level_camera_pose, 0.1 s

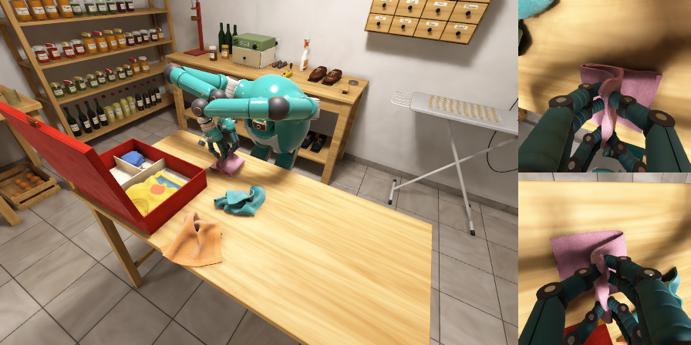R -96 636 948, 24 94 -23, 82 -32 -47, 0, tips 0 -12 145, 12 5 148, -12 6 147. L -133 637 881, 32 94 -9, -80 32 50, 2, tips 0 14 145, 12 -5 149, -12 -5 147. Base. Camera 714, 3 63 78, 100 -5 0
R476659487524594477582468453000t500500500i500500500m500500500 L467659470532594491420532550002t500500500i500500500m500500500 B500500500

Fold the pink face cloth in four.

R473661489526593475581465454000t500528484i500477487m500477487 L464662471535593489421535550000t500472485i500526485m500522488
